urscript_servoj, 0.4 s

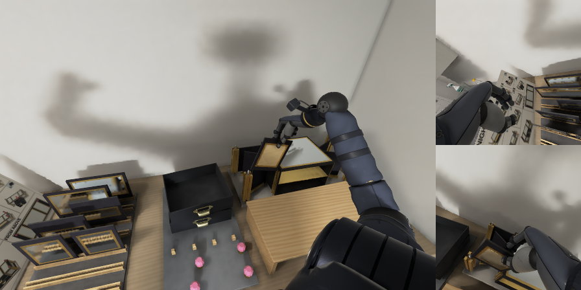R joints -12 55 55 100 63 -90 17, 392 -614 291, 15 25 -96, 85 -53 0, 0, tips 15 39 125, 24 54 126, 6 55 125, -10 43 56, -22 42 51. L joints 101 25 -88 73 64 -76 56, 703 125 379, 5 2 -100, -99 -10 -6, 17, tips 15 -31 125, 24 -63 126, 6 -63 126, -10 -40 66, -22 -39 59. Torso joints 760. Base. Head -43 35. Camera 115 -60 688, 60 -56 -57, -68 -73 0
servoj([-0.2022, 0.9608, 0.9579, 1.7540, 1.0922, -1.5693, 0.2909]) # right
rq_move(254) # right
set_thumb([0.015, 0.039, 0.125]) # right
set_index([0.024, 0.054, 0.126]) # right
set_middle([0.006, 0.055, 0.125]) # right
set_ring([-0.010, 0.043, 0.056]) # right
set_little([-0.022, 0.042, 0.051]) # right
servoj([1.7600, 0.4306, -1.5421, 1.2777, 1.1205, -1.3292, 0.9848]) # left
rq_move(210) # left
set_thumb([0.015, -0.031, 0.125]) # left
set_index([0.024, -0.063, 0.126]) # left
set_middle([0.006, -0.063, 0.126]) # left
set_ring([-0.010, -0.040, 0.066]) # left
set_little([-0.022, -0.039, 0.059]) # left
set_torso([0.760])
set_base([0.000, 0.000, 0.0000])
set_head([-0.7507, 0.6098])

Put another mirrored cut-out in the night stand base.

servoj([-0.2083, 0.9553, 0.9700, 1.7624, 1.0642, -1.5769, 0.3283]) # right
rq_move(255) # right
set_thumb([0.017, 0.050, 0.122]) # right
set_index([0.022, 0.048, 0.125]) # right
set_middle([0.005, 0.050, 0.123]) # right
set_ring([-0.010, 0.044, 0.055]) # right
set_little([-0.021, 0.042, 0.051]) # right
set_middle([0.006, -0.064, 0.126]) # left
set_little([-0.022, -0.039, 0.060]) # left
set_base([0.000, 0.000, -0.0001])
